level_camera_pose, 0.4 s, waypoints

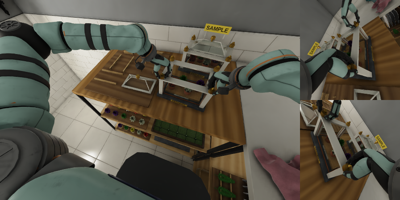R 234 344 268, 0 100 0, -5 0 100, 17, tips 10 24 104, 18 54 105, 3 53 104. L 35 345 361, -1 100 0, -98 -1 -19, 17, tips 14 -26 104, 19 -55 104, 5 -57 105. Base. Head 20 47. Camera 494, -5 83 55, 100 6 0
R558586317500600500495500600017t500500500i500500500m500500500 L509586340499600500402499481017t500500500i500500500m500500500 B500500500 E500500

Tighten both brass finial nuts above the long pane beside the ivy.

R558586317501600500570500571002t504507499i500495499m500498499 L509586341500600500419500559002t498493498i500502499m500503499 E499500
